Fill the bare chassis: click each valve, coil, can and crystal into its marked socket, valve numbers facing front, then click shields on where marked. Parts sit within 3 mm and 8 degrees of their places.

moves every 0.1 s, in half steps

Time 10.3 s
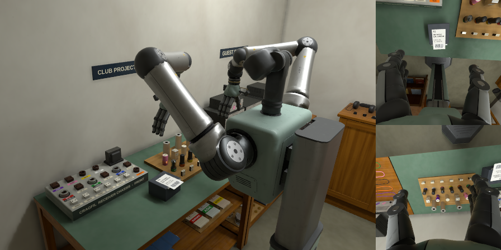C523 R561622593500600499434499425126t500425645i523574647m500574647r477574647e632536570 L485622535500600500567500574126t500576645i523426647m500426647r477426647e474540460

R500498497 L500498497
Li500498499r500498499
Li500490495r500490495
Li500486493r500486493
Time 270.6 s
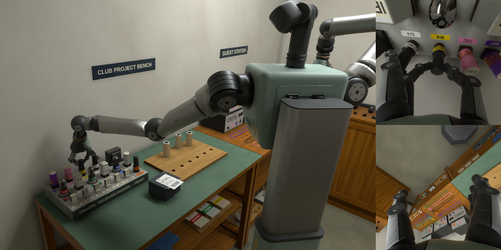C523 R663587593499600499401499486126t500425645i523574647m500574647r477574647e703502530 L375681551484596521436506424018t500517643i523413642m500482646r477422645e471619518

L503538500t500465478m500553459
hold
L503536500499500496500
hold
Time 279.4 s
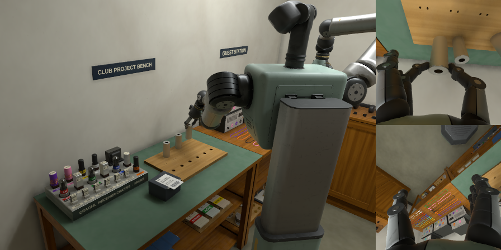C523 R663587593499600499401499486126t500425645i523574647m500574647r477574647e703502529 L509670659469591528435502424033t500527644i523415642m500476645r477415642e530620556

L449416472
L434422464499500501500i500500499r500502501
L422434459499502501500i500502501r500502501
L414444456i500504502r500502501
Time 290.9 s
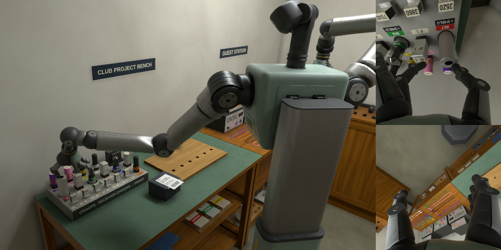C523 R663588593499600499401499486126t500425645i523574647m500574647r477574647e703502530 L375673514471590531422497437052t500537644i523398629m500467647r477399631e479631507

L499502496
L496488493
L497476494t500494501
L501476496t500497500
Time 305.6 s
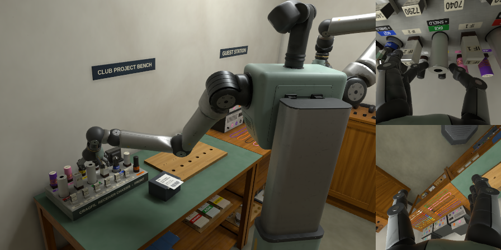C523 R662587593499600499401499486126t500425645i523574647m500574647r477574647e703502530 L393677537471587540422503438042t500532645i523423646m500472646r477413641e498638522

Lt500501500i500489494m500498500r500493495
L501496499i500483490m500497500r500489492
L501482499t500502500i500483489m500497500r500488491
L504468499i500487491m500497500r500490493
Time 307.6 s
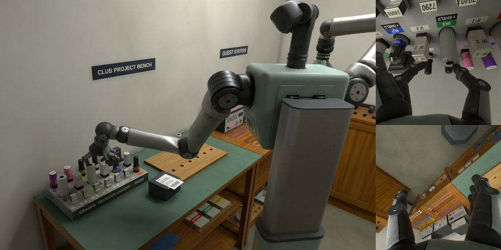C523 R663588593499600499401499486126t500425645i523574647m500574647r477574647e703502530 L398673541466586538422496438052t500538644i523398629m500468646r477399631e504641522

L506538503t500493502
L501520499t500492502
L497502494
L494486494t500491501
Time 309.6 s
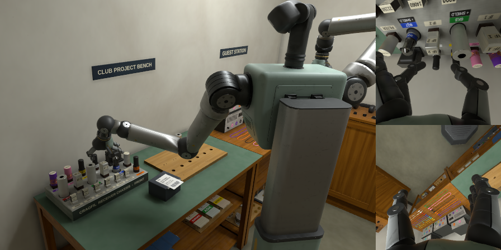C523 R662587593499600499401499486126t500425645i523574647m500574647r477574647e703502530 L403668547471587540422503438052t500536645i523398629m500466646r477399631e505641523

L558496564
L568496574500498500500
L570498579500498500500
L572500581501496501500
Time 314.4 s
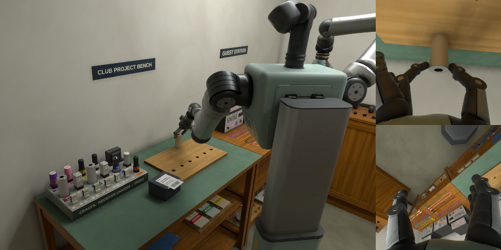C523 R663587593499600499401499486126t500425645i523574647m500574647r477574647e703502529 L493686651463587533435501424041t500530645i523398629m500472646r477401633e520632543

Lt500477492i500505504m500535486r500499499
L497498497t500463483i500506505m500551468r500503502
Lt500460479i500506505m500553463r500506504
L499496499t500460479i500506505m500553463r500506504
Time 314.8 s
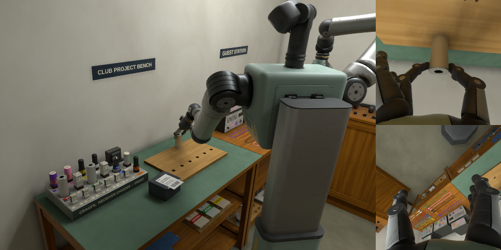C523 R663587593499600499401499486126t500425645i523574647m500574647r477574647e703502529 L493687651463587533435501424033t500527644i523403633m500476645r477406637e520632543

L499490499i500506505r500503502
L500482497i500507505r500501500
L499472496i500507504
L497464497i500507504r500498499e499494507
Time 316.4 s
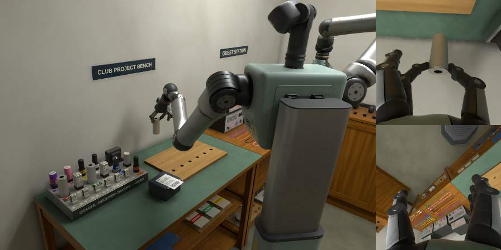C523 R662587593499600499401499486126t500425645i523574647m500574647r477574647e703502529 L458652627465587535431502428033t500526644i523422645m500476645r477411640e500636528

L424492429501506499500
L427494423500506500500
L430496421500508500500
L435498418500508500500
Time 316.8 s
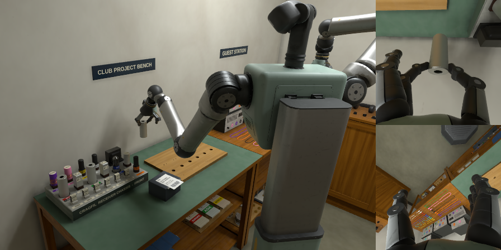C523 R662587593499600499401499486126t500425645i523574647m500574647r477574647e703502529 L442651611469587538427504432033t500526644i523422645m500476645r477411640e503640522

L438498412500506500500
L442498411500506500500
L445498408500506500500
L449500404500504500500e507504493
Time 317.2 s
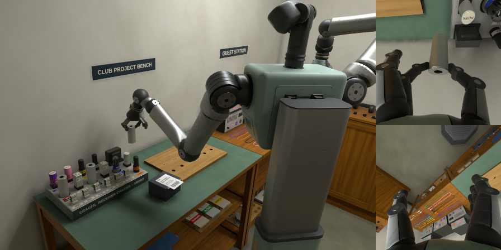C523 R662587593499600499401499486126t500425645i523574647m500574647r477574647e703502529 L429652592471587540424505436033t500526644i523422645m500476645r477411640e507643520

L451498402500504500500e501502493
L455500407
L462500414500502500500
L468500425
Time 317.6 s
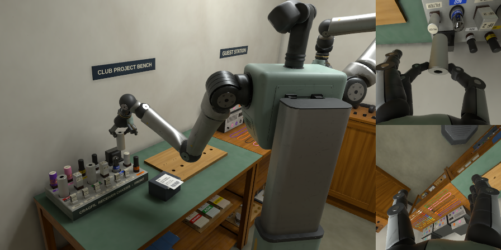C523 R662587593499600499401499486126t500425645i523574647m500574647r477574647e703502530 L419652572473587542422505438033t500526644i523422645m500476645r477411640e508643520

L476500445
L483502458
L492506477
L497510492
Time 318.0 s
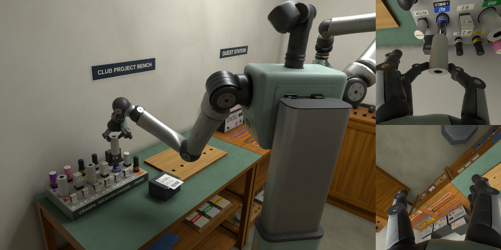C523 R662587593499600499401499486126t500425645i523574647m500574647r477574647e703502530 L415653563473587542422505438033t500526644i523422645m500476645r477411640e508643520

hold
hold
hold
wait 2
L503498497
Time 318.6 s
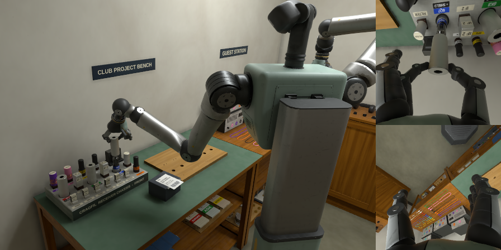C523 R662587593499600499401499486126t500425645i523574647m500574647r477574647e703502530 L415654563473587541422505438033t500526644i523422645m500476645r477411640e508643520

hold
L501498499
hold
hold
L501498499
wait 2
L500506497499500501500
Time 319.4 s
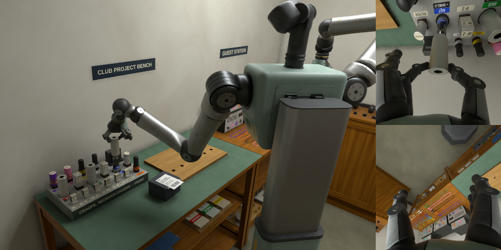C523 R662587593499600499401499486126t500425645i523574647m500574647r477574647e703502530 L415654563473587541422505438033t500526644i523422645m500476645r477411640e508643520

L500514497497500503500
L500524497497500503500
L501532499
L500544497
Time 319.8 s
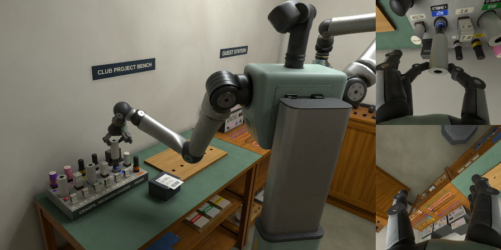C523 R662587593499600499401499486126t500425645i523574647m500574647r477574647e703502530 L415659563471587540422503438033t500526644i523422645m500476645r477411640e511644519

L500552497
L501550499
L501540499
L500526497
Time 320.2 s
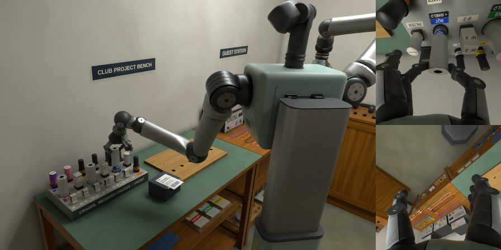C523 R662587593499600499401499486126t500425645i523574647m500574647r477574647e703502530 L415670563471587540422503438033t500526644i523422645m500476645r477411640e515645521

L500514497
L501506499
hold
hold
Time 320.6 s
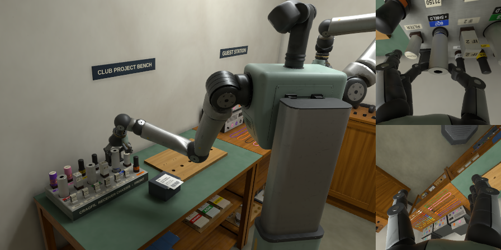C523 R662587593499600499401499486126t500425645i523574647m500574647r477574647e703502530 L415672563471587540422503438033t500526644i523422645m500476645r477411640e516645521

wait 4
L501500496
L501504496
L501506499
L501508499t500463482m500552466
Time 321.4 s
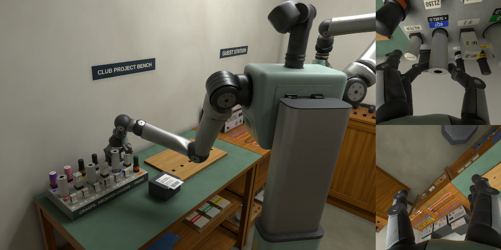C523 R662587593499600499401499486126t500425645i523574647m500574647r477574647e703502530 L415673563471587540422503438033t500526644i523422645m500476645r477411640e516645521

L501510499t500469486i500501501m500546473r500501500
L501512499t500474490i500502501m500539481
L500512497t500478493i500501501m500534485
L500512497t500480494m500531487
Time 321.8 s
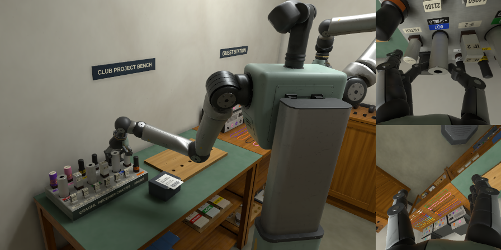C523 R662587593499600499401499486126t500425645i523574647m500574647r477574647e703502530 L415676563471587540422503438034t500527644i523423646m500476646r477416643e517645522

Lt500482494m500529488r500495497
L501502499t500483495m500527490
Lt500484495i500500499m500525491
Lt500484496m500524492
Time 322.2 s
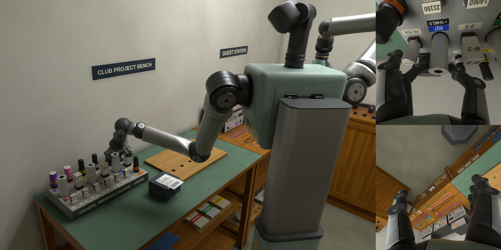C523 R662587593499600499401499486126t500425645i523574647m500574647r477574647e703502530 L415677563471587540422503438034t500528644i523423646m500476646r477412641e518645522

Lt500488497m500518494
Lt500496499i500499500m500506498r500501501
Lt500500499m500501500
Lt500501500i500500501m500499500
hold
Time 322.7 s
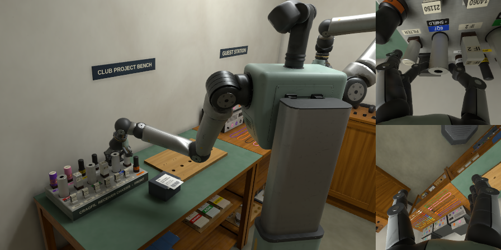C523 R662587593499600499401499486126t500425645i523574647m500574647r477574647e703502530 L416677563471587540422503438038t500529644i523422645m500473646r477413641e518645522

Lt500501500
Lt500502500m500498500
Lt500502500
Lt500502500
Lt500501500i500491495m500498500r500494496
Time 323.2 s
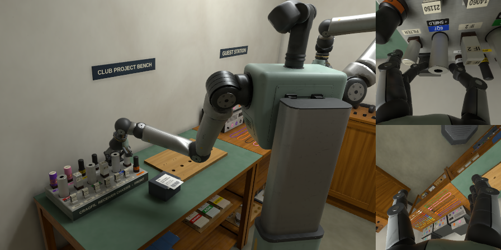C523 R662587593499600499401499486126t500425645i523574647m500574647r477574647e703502530 L416677563471587540422503438042t500531644i523423646m500472647r477413641e518645522

L500496497i500486492m500498500r500492494
L500482497t500502500i500486492m500496500
L501468499i500487491m500497500r500495497
L504466501i500487491r500489491
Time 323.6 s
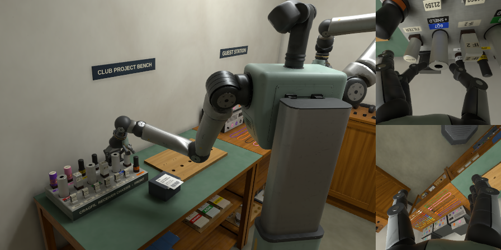C523 R662587593499600499401499486126t500425645i523574647m500574647r477574647e703502530 L416674563471587540422502438046t500532644i523408638m500469647r477408638e517645521

L510472504i500490492r500490492
L516484510i500493494
L518496513r500497497
L516502510
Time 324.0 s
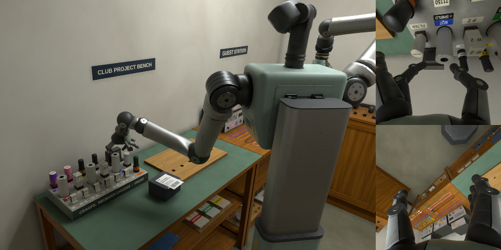C523 R662587593499600499401499486126t500425645i523574647m500574647r477574647e703502530 L418670565471587540422503438048t500533644i523399630m500468647r477398630e517646520

L508504503i500499499r500499499
L503510500r500497497
L503516500
L506522503
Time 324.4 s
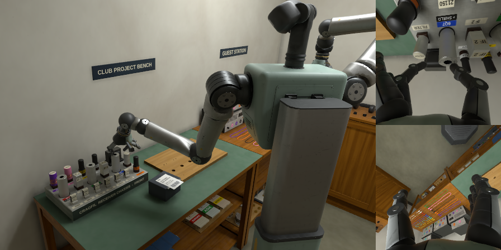C523 R662587593499600499401499486126t500425645i523574647m500574647r477574647e703502530 L419672566470587540422502438048t500533644i523398629m500468647r477400631e519646520

L510532504t500501501
L511540506
L510546507
Lt500497501
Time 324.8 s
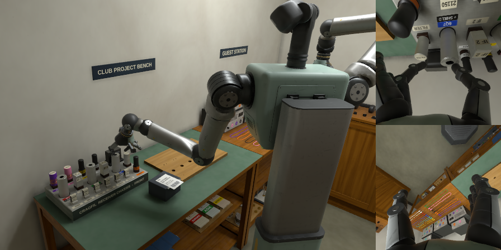C523 R664588592499600499401499486126t500425645i523574647m500574647r477574647e703502530 L421673567467586539422498437052t500537644i523398629m500468647r477400631e521647518

L503544503
Lt500495502
Lt500494502
L501540501t500493502
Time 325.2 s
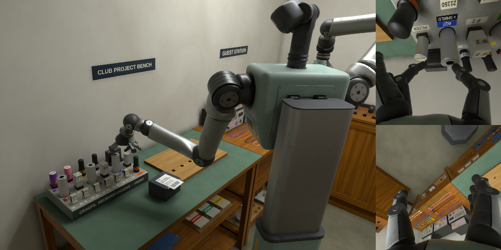C523 R663588592499600499401499486126t500425645i523574647m500574647r477574647e703502530 L421673567465586538422496437052t500538644i523398629m500468647r477400631e521647517

L497522497t500493502
L492504494t500492501
L490488493
L494478494t500495500
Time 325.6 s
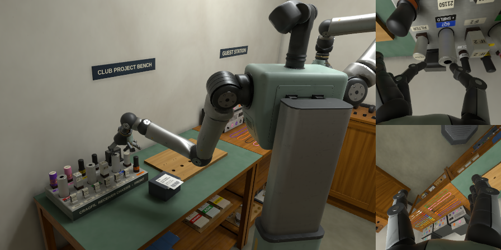C523 R662588593499600499401499485126t500425645i523574647m500574647r477574647e703502530 L419672566469587538422500438046t500532646i523398629m500468647r477400631e518647518

L499478496t500499500
L501486496t500503499
hold
hold
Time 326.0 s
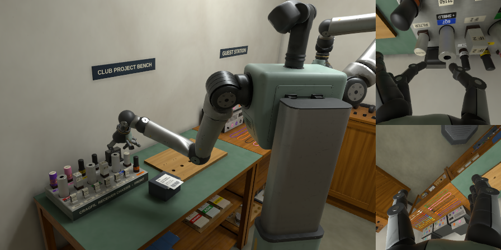C523 R663587593499600499401499486126t500425645i523574647m500574647r477574647e703502529 L419669566471587540422502438046t500532645i523398629m500468647r477400631e517646519

Lt500502500
hold
L499500499
L500502497
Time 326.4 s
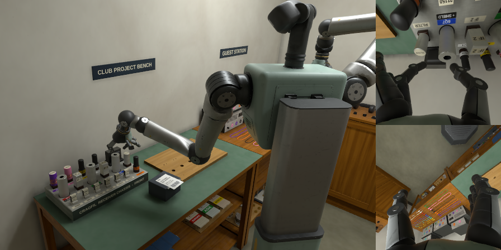C523 R662587593499600499401499486126t500425645i523574647m500574647r477574647e703502530 L419669566471587540422503438048t500534645i523398629m500468647r477400631e517646520

L500500497
hold
hold
hold
L500488497t500501500m500499500
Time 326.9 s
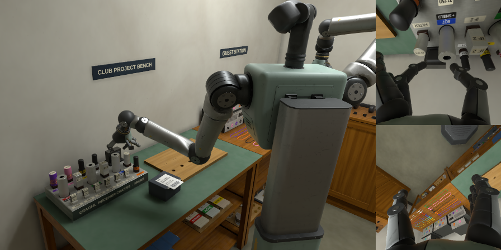C523 R662587593499600499401499486126t500425645i523574647m500574647r477574647e703502530 L419669566471587540422503438048t500534645i523398629m500468647r477400631e517646520

L504476496
L510466490
L517460483t500502500m500498500e490506482
L534462469t500505500m500495500
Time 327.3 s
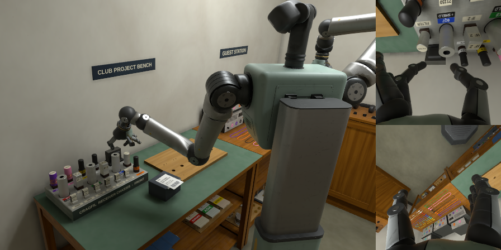C523 R662587593499600499401499486126t500425645i523574647m500574647r477574647e703502530 L421663564471587540422502438050t500534645i523398629m500467646r477400631e516646517

L551468458t500508500m500492500
L554480455t500511500m500490500
L547492459t500512500m500488500
L538498468
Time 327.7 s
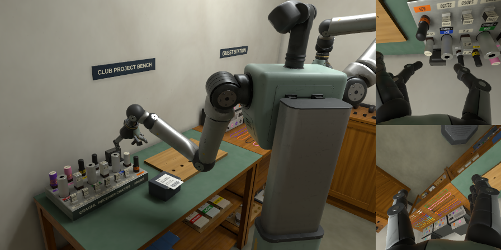C523 R662587593499600499401499486126t500425645i523574647m500574647r477574647e703502530 L431658555471587540422502438069t500544645i523398629m500457647r477400631e523650511

L527500476m500495500
L517500483
L511500489
L506500492
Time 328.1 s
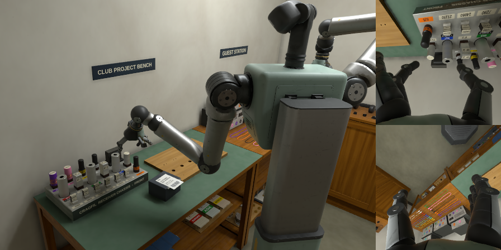C523 R662587593499600499401499486126t500425645i523574647m500574647r477574647e703502530 L436658552471587540422503438079t500549645i523398629m500453647r477400631e528651509

hold
hold
hold
hold
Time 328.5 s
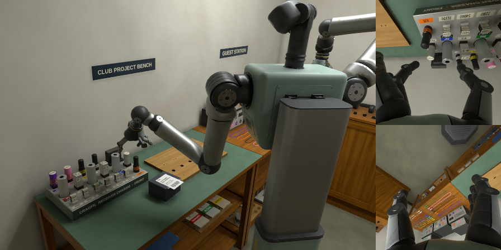C523 R662587593499600499401499486126t500425645i523574647m500574647r477574647e703502530 L436658551471587540422503438079t500549645i523398629m500453647r477400631e528651509

hold
hold
hold
hold
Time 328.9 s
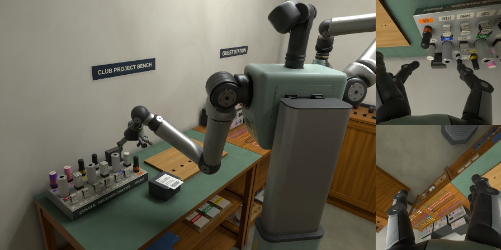C523 R662587593499600499401499486126t500425645i523574647m500574647r477574647e703502530 L436658551471587540422503438079t500549645i523398629m500453647r477400631e528651509

done
